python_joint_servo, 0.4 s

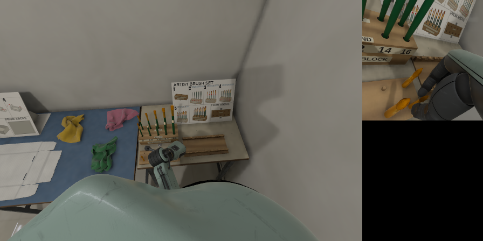R joints -64 -9 111 -33 -84 62, 342 304 818, 0 0 -100, 100 0 0, 5, tips 20 39 149, 21 74 150, 8 52 89, -13 48 79. Torso joints 707. Base. Head 40 54. Camera 86 46 1677, 45 37 -81, 64 -77 0
arm.servo_j([-1.115, -0.158, 1.936, -0.575, -1.469, 1.081])
arm.gripper.move(0.005)
arm.move_thumb(0.020, 0.039, 0.149)
arm.move_index(0.021, 0.074, 0.150)
arm.move_middle(0.008, 0.052, 0.089)
arm.move_ring(-0.013, 0.048, 0.079)
torso.move(0.707)
base.move(0.000, 0.000, 0.000)
head.move(0.692, 0.951)

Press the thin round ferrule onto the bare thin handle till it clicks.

arm.servo_j([-1.114, -0.159, 1.938, -0.574, -1.468, 1.081])
arm.gripper.move(0.000)
arm.move_thumb(0.020, 0.045, 0.149)
arm.move_index(0.022, 0.069, 0.150)
head.move(0.690, 0.951)
